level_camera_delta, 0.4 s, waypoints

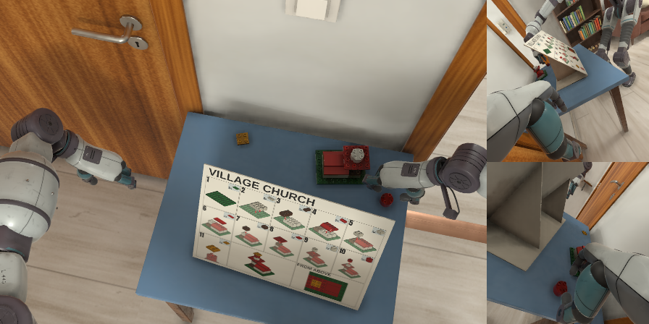R 332 1405 488, -1 100 0, -93 0 36, 27, tips 24 25 133, 25 91 135, 9 54 93. L -355 1354 504, 0 100 0, -99 0 13, 50, tips 21 -10 153, 21 -106 155, 9 -54 93. Base. Camera 1449, -2 93 38, 100 2 0

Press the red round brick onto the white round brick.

R500505499500500500500t500500500i500500500m500500500 L500500500500500500499t500500500i500500500m500500499 B500500500
